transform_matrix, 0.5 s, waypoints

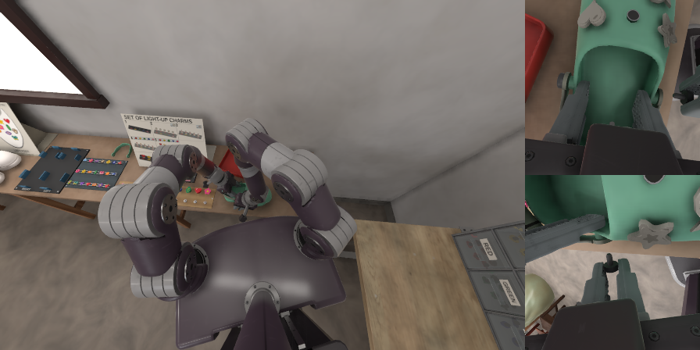R 301 39 75, 15 45 -88, -27 -84 -47, 14. L 389 32 67, -13 -40 -91, -95 31 0, 50. Base. Head -13 61. Camera 7 -14 887, 47 -11 -87, -23 -97 0
right matrix: 0.951 -0.272 0.151 0.301 -0.311 -0.839 0.447 0.039 0.005 -0.472 -0.882 0.075; gripper: 0.014
left matrix: -0.278 -0.952 -0.127 0.389 -0.863 0.305 -0.402 0.032 0.422 -0.002 -0.907 0.067; gripper: 0.050
base: 0.000 0.000 0.000
head: -0.228 1.063

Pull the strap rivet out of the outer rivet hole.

right matrix: 0.939 -0.319 0.129 0.291 -0.341 -0.914 0.221 -0.033 0.047 -0.251 -0.967 0.098; gripper: 0.000
left matrix: -0.277 -0.952 -0.127 0.389 -0.863 0.305 -0.403 0.031 0.422 -0.002 -0.907 0.068; gripper: 0.051
